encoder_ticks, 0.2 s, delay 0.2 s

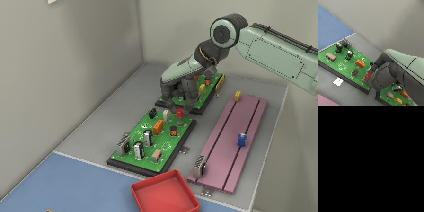R joints 10 0 104 9 -68 -14, 570 -41 72, 0 0 -100, 100 5 0, 5, tips 19 39 148, 22 72 150, 8 54 76, -14 52 68. Torso joints 729. Base. Camera 217 639 603, 43 -71 -56, -87 -48 -7
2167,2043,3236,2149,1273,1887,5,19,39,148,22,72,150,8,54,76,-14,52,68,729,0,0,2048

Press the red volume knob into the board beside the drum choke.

2170,2043,3227,2152,1282,1883,0,21,50,145,23,61,147,8,55,76,-14,51,68,729,0,0,2048
